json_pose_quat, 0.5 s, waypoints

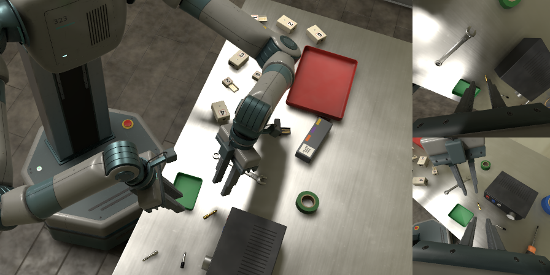R 633 -25 138, 19 43 -88, 91 -42 -1, 26. L 634 114 87, 7 -30 -95, 99 -10 10, 34. Camera 1147 -382 1393, -42 35 -84, 56 82 6
{"right": {"position": [0.633, -0.025, 0.138], "rotation": [0.137, -0.819, -0.520, -0.200], "gripper": 0.026}, "left": {"position": [0.634, 0.114, 0.087], "rotation": [0.134, 0.739, 0.656, -0.074], "gripper": 0.034}}

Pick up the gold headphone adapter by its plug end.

{"right": {"position": [0.636, -0.003, 0.122], "rotation": [0.124, -0.827, -0.517, -0.182]}, "left": {"position": [0.654, 0.090, 0.059], "rotation": [0.124, 0.689, 0.704, -0.119]}}
